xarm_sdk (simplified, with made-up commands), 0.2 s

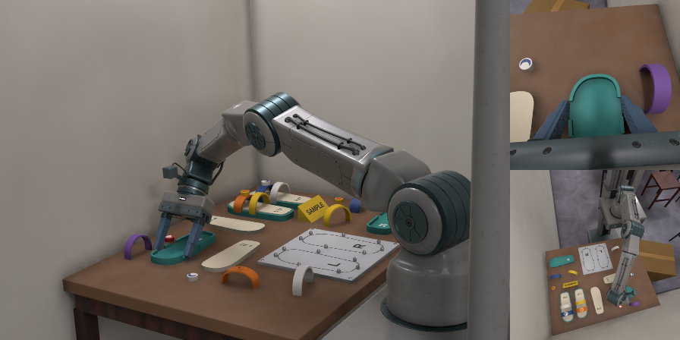R 701 -132 18, -2 60 -80, 100 4 0, 71. Base. Camera -406 1165 665, 54 -79 -27, -83 -55 -5
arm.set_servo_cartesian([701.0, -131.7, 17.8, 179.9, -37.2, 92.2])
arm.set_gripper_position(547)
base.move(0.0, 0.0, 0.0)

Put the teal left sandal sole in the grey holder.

arm.set_servo_cartesian([697.4, -132.7, 29.7, 179.9, -37.2, 90.7])
arm.set_gripper_position(470)
base.move(-0.2, 0.0, 0.0)
